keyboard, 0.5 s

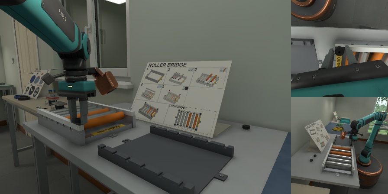R -212 165 576, 0 100 -1, -89 0 45, 33. Camera 248, 0 16 99, 100 1 0

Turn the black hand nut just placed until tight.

> q58
